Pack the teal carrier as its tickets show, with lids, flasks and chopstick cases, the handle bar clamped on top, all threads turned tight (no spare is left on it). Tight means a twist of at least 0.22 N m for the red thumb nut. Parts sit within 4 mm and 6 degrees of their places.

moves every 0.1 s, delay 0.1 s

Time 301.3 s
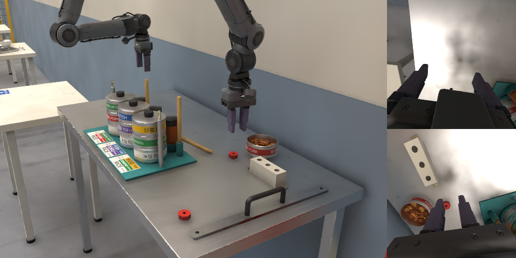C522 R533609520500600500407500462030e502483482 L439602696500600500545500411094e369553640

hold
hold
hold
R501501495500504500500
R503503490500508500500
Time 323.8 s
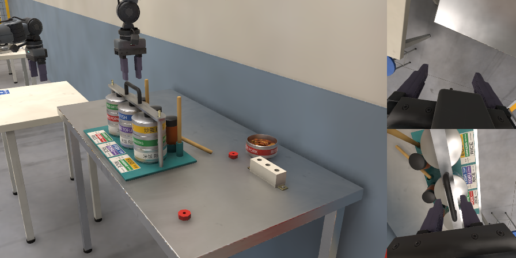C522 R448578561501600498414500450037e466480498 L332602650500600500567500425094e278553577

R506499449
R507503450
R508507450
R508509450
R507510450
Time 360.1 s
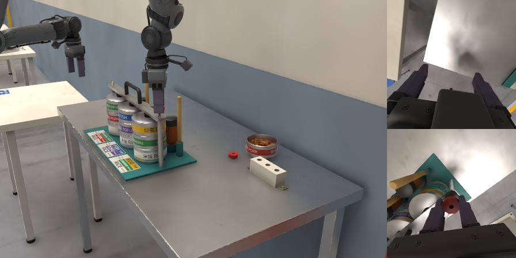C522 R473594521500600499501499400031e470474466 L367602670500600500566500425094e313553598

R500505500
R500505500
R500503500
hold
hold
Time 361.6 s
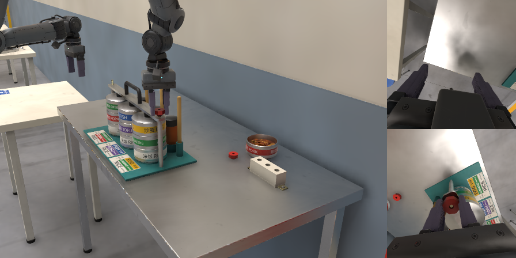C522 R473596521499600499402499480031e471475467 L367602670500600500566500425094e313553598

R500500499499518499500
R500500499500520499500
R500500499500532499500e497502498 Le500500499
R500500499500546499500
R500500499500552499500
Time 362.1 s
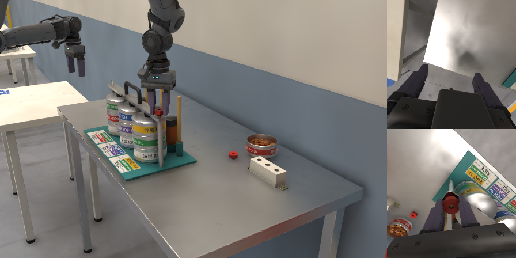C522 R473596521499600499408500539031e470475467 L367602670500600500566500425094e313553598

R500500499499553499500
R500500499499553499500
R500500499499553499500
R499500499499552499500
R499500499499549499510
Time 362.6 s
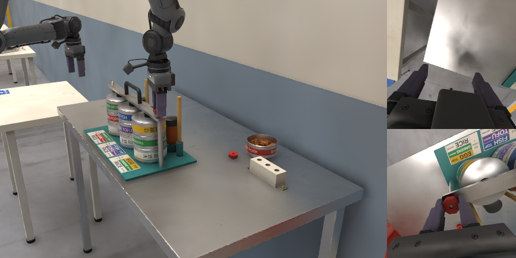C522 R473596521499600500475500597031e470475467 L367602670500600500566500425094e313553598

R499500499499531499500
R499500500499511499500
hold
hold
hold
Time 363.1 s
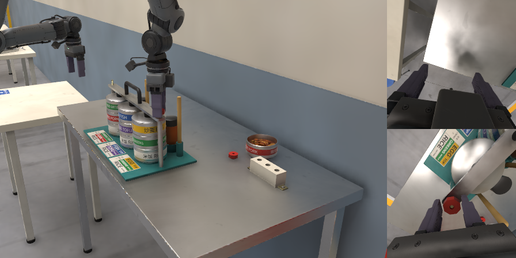C522 R473596521500600500514500599041e470475466 L367602670500600500566500425094e313553598

R501500500
hold
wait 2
R500500500500493500500
R500500500500484500500
R500500500500470500500
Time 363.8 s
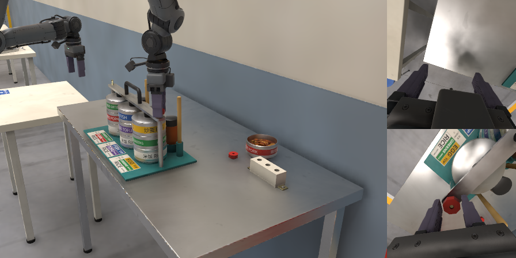C522 R473596521500600499509501600041e470475467 L367602670500600500566500425094e313553598

R500500500500457500500
R500500500500452501500
R500500500499451501500
R500500500500451500500
R500500500500451500500e498501498
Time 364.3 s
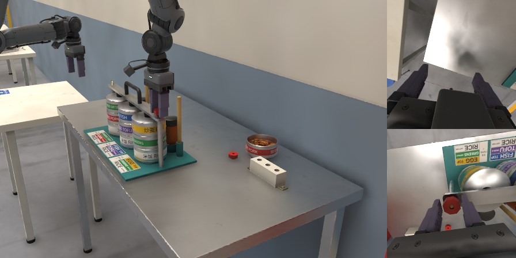C522 R473596521500600499436501577041e471475467 L367602670500600500566500425094e313553598

R500500499500451500500
R500500501500451501500
R500500500500450501500
R500500500500450500500
R500500500500451500500
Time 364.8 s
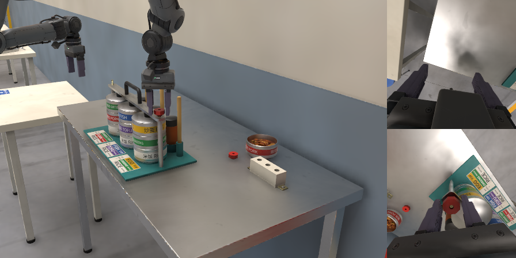C522 R473596521500600499400500493041e470475467 L367602670500600500566500425094e313554598

R500500500500451501500
R500500500500450501500
R500500500500450500500
R500500500500451500500
R500500500500451500500
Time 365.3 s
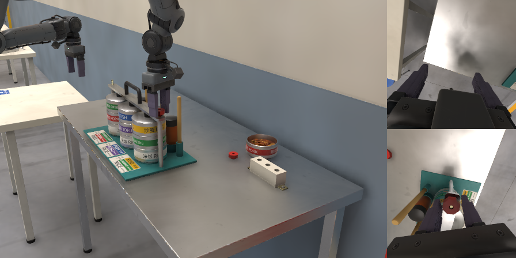C522 R473596521500600499449499414041e471475467 L367602670500600500566500425094e313554598

R500500500500450501500
R500500500500450501500e498502498 Le500499500
R500500500500451500500
R500500500500451500500
R499500500500450501500
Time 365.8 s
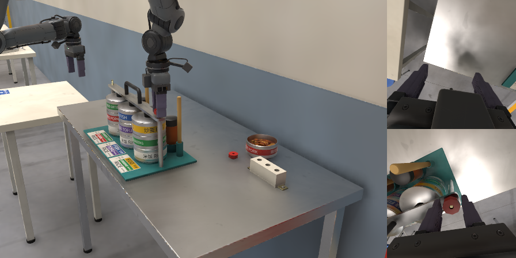C522 R473596521500600499540499408041e470475467 L367602670500600500566500425094e313554598

R500500500500450501500
R500500500500451501500
R500500500500454500460
R500500500501471500500
R500500500500490500500
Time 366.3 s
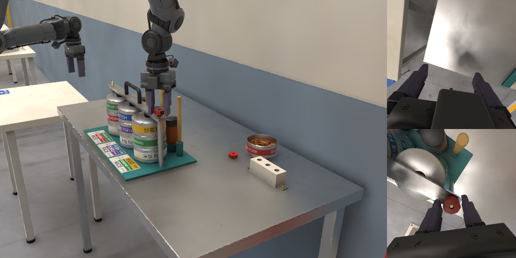C522 R473596521500600499598499478041e471475467 L367602670500600500566500425094e313554598

R500500500500498500500
hold
hold
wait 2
R500500500500522500500
R500500500500544500500
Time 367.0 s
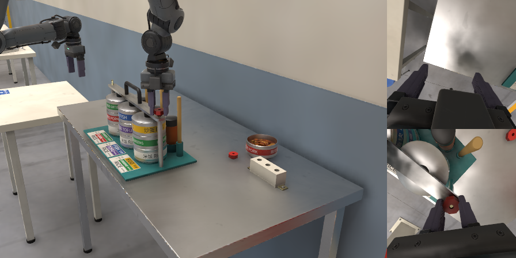C522 R473596521500600499599500487031e471475467 L368602670500600500566500425094e313554598

R500500500500550500500
R500500500500551499500
R500500500500551499500
R500500500500551499500
R500500500500551499500
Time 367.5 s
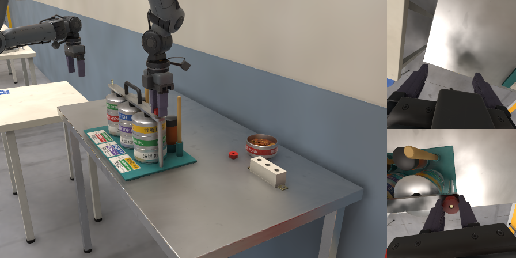C522 R473596521499600499550500413031e471475467 L367602670500600500566500425094e313554598

R501500500499551499500
R501500500499551499500
R501500500499551499500e498502498
R500500499499551499500
R500499499499551499500
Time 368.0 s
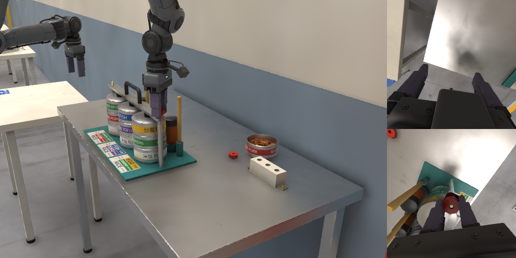C522 R473596521499600500456500410031e470475467 L367602670500600500566500425094e313554598

R500499499499551499500
R500499499498551499500
R500499499499551500500
R500499499499551500500
R500499499499551500500
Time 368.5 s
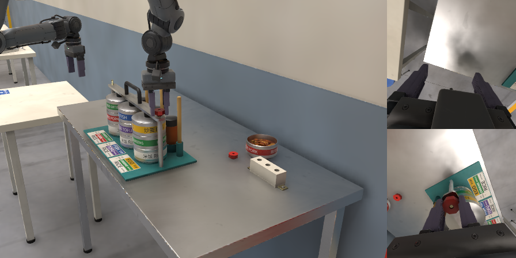C522 R473596521500600500401500487031e470475467 L367602670500600500566500425094e313554598

R500499499499551500500
R500499499499551500500
R499499499499551499500
R499499499499551499500
R499499499499551499500
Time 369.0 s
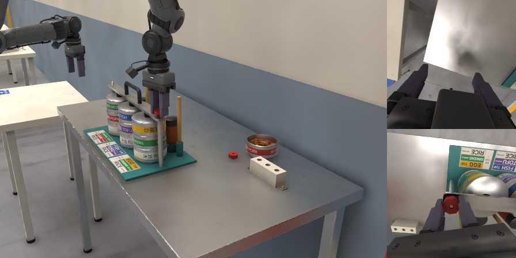C522 R473596521500600499434500575031e471475467 L368602670500600500566500425094e313554598

R499499499499550499500e498502497
R499499499499546499510
R499499499499529499500
R499499500499511500500
hold
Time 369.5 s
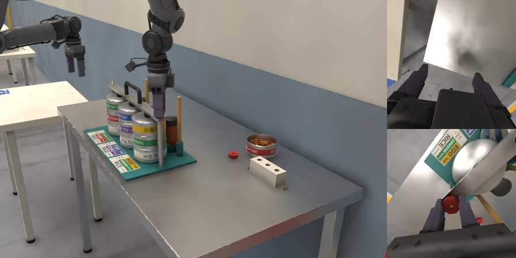C522 R474596521500600500512501599031e470476467 L368602670500600500566500425094e313554598

hold
R501500500500500499500
hold
hold
hold
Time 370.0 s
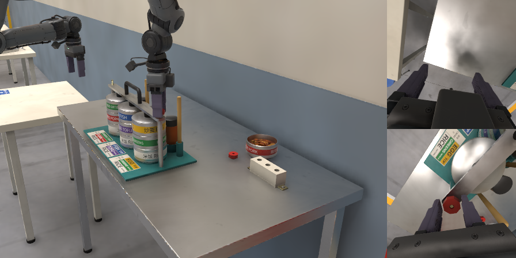C522 R473596521500600499513501599041e470476466 L367602670500600500566500425094e313554598

R500501500500493500500
R500501500500484500500
R500500500500470501500
R500500500500457501500
R500500500500452500500
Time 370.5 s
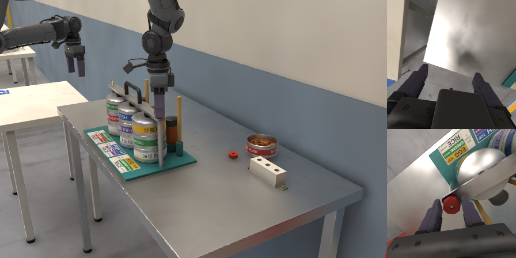C522 R473596521500600499478501598041e470476467 L367602670500600500566500425094e313554598

R500500500500451500500
R500500500500450500500
R500500500500451501500
R500500500500451501500
R500500500500451500500
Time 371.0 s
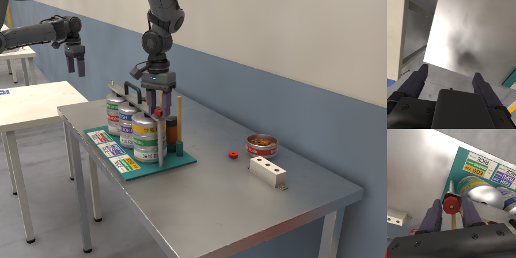C522 R473596521500600499408500539041e471475467 L367602670500600500566500425094e313554598

R500500500500450500500
R500500500500450500500
R500500500500451501500
R500500500500451501500
R500500500500450500500
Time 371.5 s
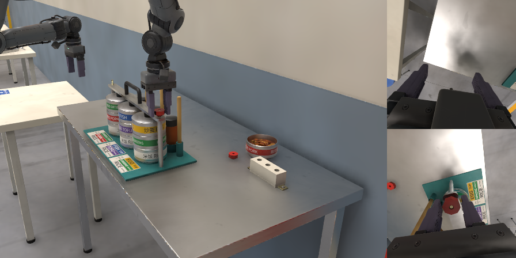C522 R473596521499600499415499448041e471475467 L367602670500600500566500425094e313554598

R500500500500450500500e498502498 Le500499500
R500500500500451500500
R500500500500451500500
R499500499500450501500
R500500500500451501500
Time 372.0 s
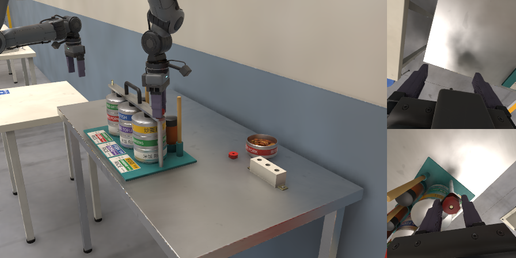C522 R473597521500600499494499400041e471475467 L367602670500600500566500425094e313554598

R500500500500451500500
R500500500500450500500
R500500500500450501500
R500500500500451501500
R500500500500451500500
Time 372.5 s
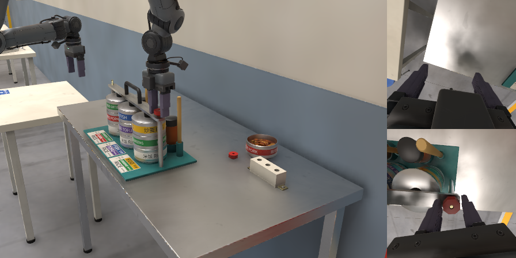C522 R473597521500600499578500437041e471475467 L367602670500600500566500425094e313554598

R500500500500454500460
R500500500500471501500
R500500500500489501500
hold
hold
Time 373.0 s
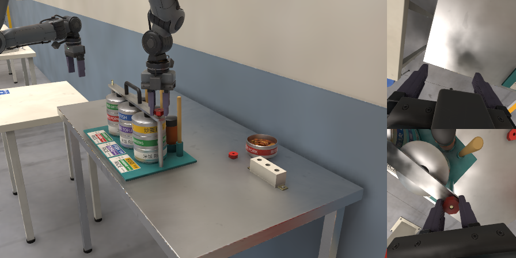C522 R473597521499600499599500487031e471475467 L368602670500600500566500425094e313554598

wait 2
R500500500500522499500
R500500500500544499500
R500500500500550499500
R500500500500551499500
R500500500500551499500e498502498 Le500499500
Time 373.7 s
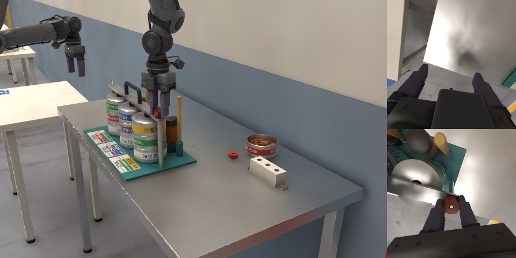C522 R473597521499600499579500439031e471475467 L367602670500600500566500425094e313554598

R500500500499551499500
R500500500499551499500
R500499500499551498500
R500499500499551499500
R500499499499551499500
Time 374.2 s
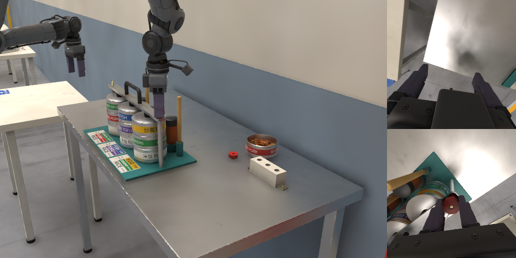C522 R473597521499600500493500400031e470475467 L367602670500600500566500425094e313554598

R500499499499551499500
R500499499499551499500
R500499499499551500500
R500499499499551500500
R500499499499551499500
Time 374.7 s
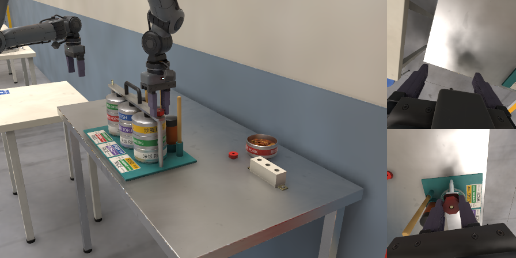C522 R473597521500600500413500450031e471475467 L367602670500600500566500425094e313554598

R500499499499551500500
R500499499499551500500
R500499499499551500500e498503499 Le500499500
R500499499499551500500
R500499499499551500500
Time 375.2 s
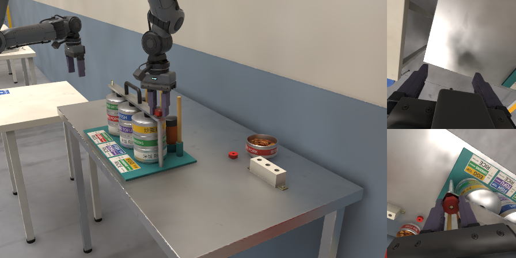C522 R473597521500600500410500544031e470475467 L367602670500600500566500425094e313553598

R500499499499551500500
R499499499499551500500
R499499499499551500500
R499499499499547500510
R499499500499529500500
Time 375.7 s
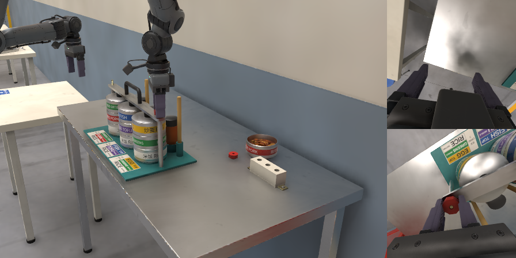C522 R473597521500600500487500599031e470475467 L368602670500600500566500425094e313553598

R499499500499510500500
R500499500
hold
hold
hold
hold
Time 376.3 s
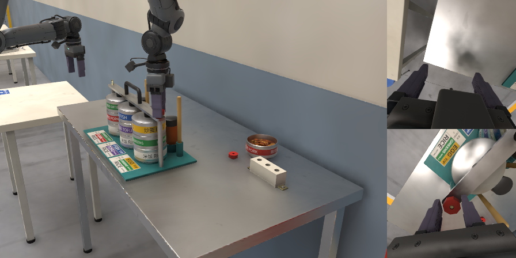C522 R473596521500600499513501599041e470475467 L367602670500600500566500425094e313553598

R500500500500494500500
R500501500500485500500
R500501500500470500500
R500500500500457501500
R500500500500452501500
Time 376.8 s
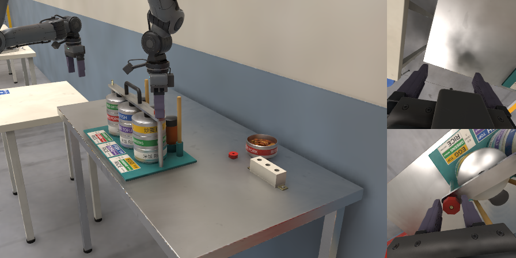C522 R473597521500600499479501598041e471476467 L367602670500600500566500425094e313553598

R500500500500450500500
R500500500500450500500
R500500500500451501500
R500500500500451501500
R500500500500451500500e498501498
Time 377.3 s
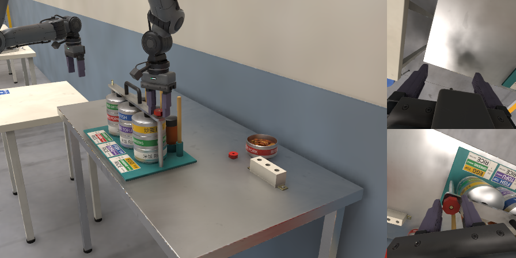C522 R473597521500600499405500530041e471475467 L367602670500600500566500425094e313553598

R500500500500451500500
R500500500500450500500
R500500499500450501500
R500500500500451501500
R500500500500451500500
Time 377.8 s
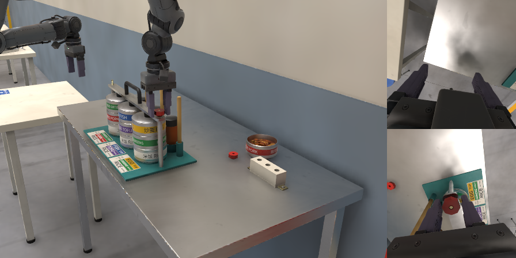C522 R473597521500600499420499440041e471475467 L367602670500600500566500425094e313554598

R500500500500451500500
R500500500500450500500
R500500500500450501500
R500500500500451501500
R501500500500451500500
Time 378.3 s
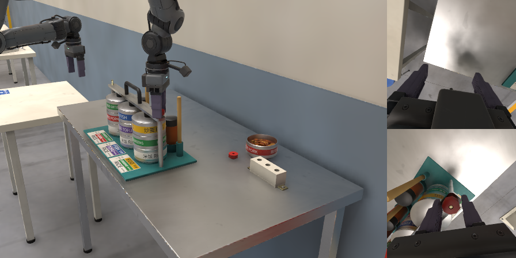C522 R473597521500600499494499400041e471475467 L367602670500600500566500425094e313554598

R500500500500451500500
R500499500500450501500
R500500500500450501500e498502498 Le500499500
R500500500500451500500
R500500501500451500500
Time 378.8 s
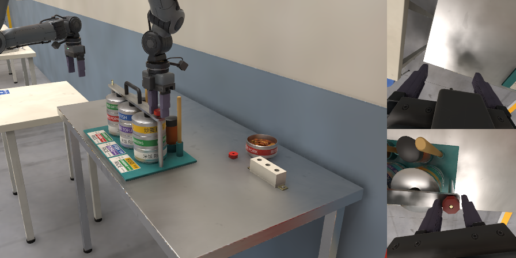C522 R473597521500600499578499437041e471475467 L367602670500600500566500425094e313554598

R499500499500454501460
R500500500500471501500
R500500500500490500500
R500500500500498500500
hold
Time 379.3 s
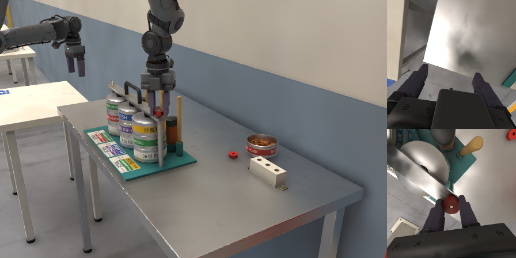C522 R473597521500600499599500487031e471475467 L367602670500600500566500425094e313554598

hold
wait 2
R500500500500522500500
R500500500500544500500
R500500500500550499500
R500500500500551499500
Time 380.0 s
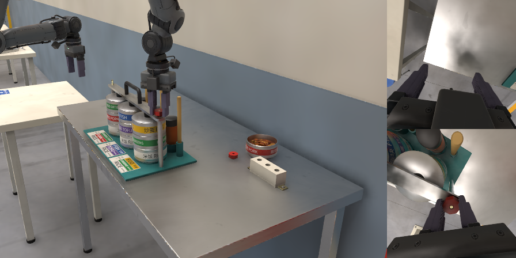C522 R473597521499600499585500447031e471475467 L367602670500600500566500425094e313554598

R500500500500551499500
R500500500500551499500
R500500500500551499500
R500500500499551499500
R500500500499551499500
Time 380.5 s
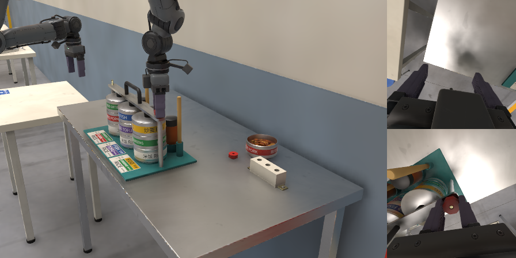C522 R473597521499600500513500401031e471475467 L367602670500600500566500425094e313554598

R500500500499551499500
R500500499499551499500
R500500499500551499500
R500500499500551499500e498502498 Le500499500
R500500499500551499500
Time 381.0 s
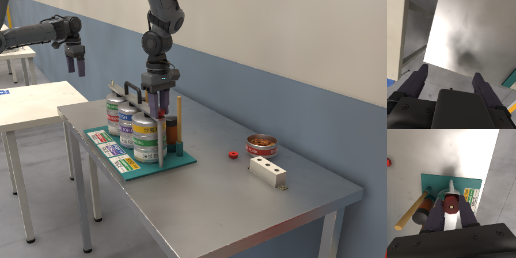C522 R473597521500600499425499434031e471475467 L367602670500600500566500425094e313554598

R500499499499551499500
R500499499499551499500
R500499499499551499500
R500499499499551499500
R500499499499551499500
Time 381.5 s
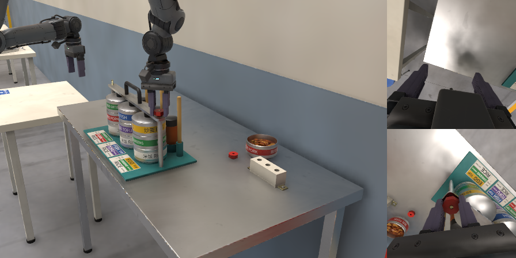C522 R473597521499600499403499526031e471475467 L367602670500600500566500425094e313553598

R500499499499551499500
R500499499499551499500
R499499499499551499500
R499499499499550499500
R499499499499546499510
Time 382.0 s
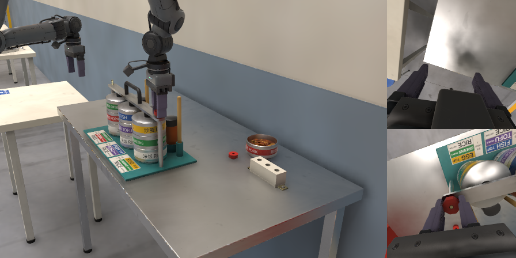C522 R473597521500600500468500595031e470475467 L367602670500600500566500425094e313553598

R499499499499529500500
R499499500499511500500
R500499500
hold
hold
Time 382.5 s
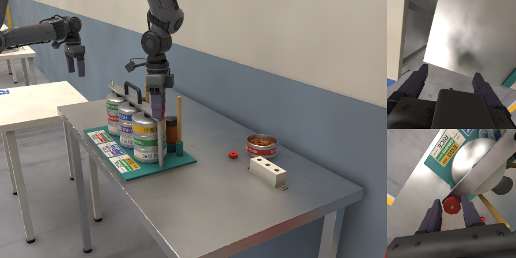C522 R473597521500600499513501599041e471475467 L367602670500600500566500425094e313553598

hold
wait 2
R500501500500493500500
R500501500500484500500
R500500500500470500500
R500500500500458501500e498503499 Le500500501
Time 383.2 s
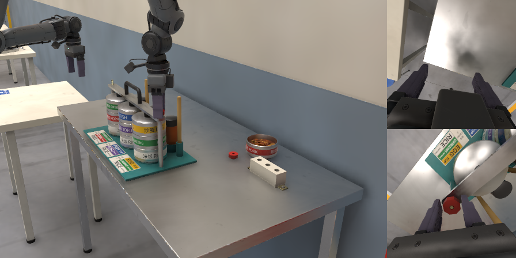C522 R473597521500600499501501600041e471475467 L367602670500600500566500425094e313553598

R500500500500452501500
R500500500500450500500
R499500499499451500500
R500500500500451501500
R500500500500451501500
